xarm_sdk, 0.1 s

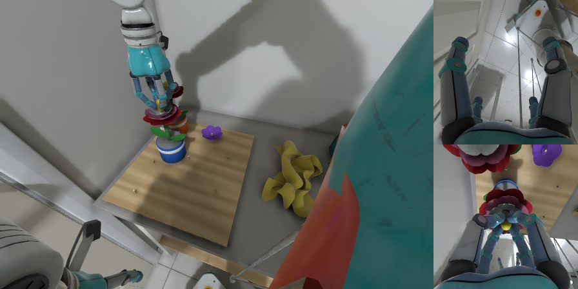R 475 -226 209, 1 1 -100, -97 22 0, 12, tips 0 -11 124, 12 0 123, 0 14 124, -13 0 123. L 248 84 73, -3 18 -98, 8 -98 -18, 126, tips 0 73 123, 73 0 123, 0 -73 123, -73 0 123. Base. Head -48 46. Camera 130 -59 427, 47 -51 -72, -74 -67 0
right.set_servo_cartesian([474.7, -225.5, 208.8, -179.8, 0.5, -102.9])
right.set_gripper_position(81)
right.move_thumb(0.0, -11.4, 123.7)
right.move_index(12.2, 0.0, 123.4)
right.move_middle(0.0, 13.9, 123.8)
right.move_ring(-13.4, 0.0, 123.4)
left.set_servo_cartesian([247.6, 83.6, 73.3, -169.4, 1.1, 4.7])
left.set_gripper_position(850)
left.move_thumb(0.0, 72.7, 123.1)
left.move_index(72.8, 0.0, 123.1)
left.move_middle(0.0, -72.8, 123.1)
left.move_ring(-72.8, 0.0, 123.1)
base.move(0.0, 0.0, 0.0)
head.move(-47.6, 46.2)

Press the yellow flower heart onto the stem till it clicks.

right.set_servo_cartesian([474.8, -226.1, 206.2, -179.8, 0.5, -102.9])
right.set_gripper_position(0)
right.move_thumb(0.0, -6.8, 121.5)
right.move_index(7.2, 0.0, 120.7)
right.move_middle(0.0, 6.4, 120.5)
right.move_ring(-7.4, 0.0, 120.8)
left.set_servo_cartesian([247.6, 83.5, 73.3, -169.4, 1.1, 4.7])
base.move(0.1, 0.0, 0.0)
